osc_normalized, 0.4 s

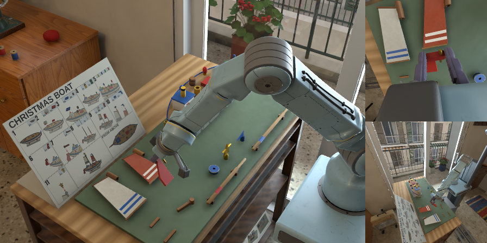R 570 229 128, 51 0 -86, -1 -100 0, 32. Base. Camera -31 942 1054, 44 -62 -65, -82 -57 0

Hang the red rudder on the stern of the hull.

[0.231, -0.432, 0.190, -0.003, -0.657, -0.002, 0.43, 0.000, 0.000, 0.000]
